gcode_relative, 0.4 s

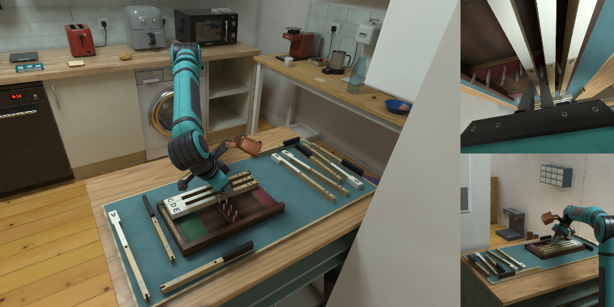R 736 -43 949, -10 56 -82, -98 -18 0, 12. Camera 1342 -302 1520, -77 33 -55, 36 93 4

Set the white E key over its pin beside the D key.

G91 G1 X-0.1 Y0.5 Z-0.9 A0.0 B0.0 C0.0 S26.5
